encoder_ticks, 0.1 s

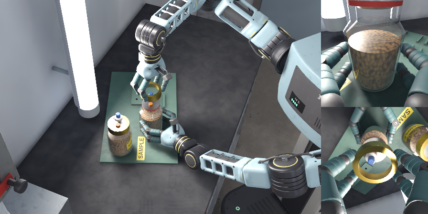R joints -45 129 52 90 -64 90 -163, 496 -309 200, 0 0 -100, 98 21 0, 52, tips 19 -33 130, 19 36 131, -19 35 131, -19 -34 131. L joints 81 -11 -122 59 -96 -24 -78, 493 -298 56, 22 -97 -11, -97 -23 0, 72, tips 19 44 131, 19 -44 131, -19 -44 131, -19 43 131. Torso joints 618. Base. Camera 909 509 1122, -32 -59 -74, -89 46 2
1538,3515,2641,3068,1325,3075,199,52,19,-33,130,19,36,131,-19,35,131,-19,-34,131,2970,1919,664,2724,954,1769,1162,72,19,44,131,19,-44,131,-19,-44,131,-19,43,131,618,0,0,2048

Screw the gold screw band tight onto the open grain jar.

1526,3506,2631,3085,1314,3051,204,38,19,-12,125,19,2,121,-19,1,121,-19,-1,121,2970,1918,664,2723,954,1769,1163,58,19,22,129,19,-9,125,-19,-9,125,-19,8,125,618,0,0,2048
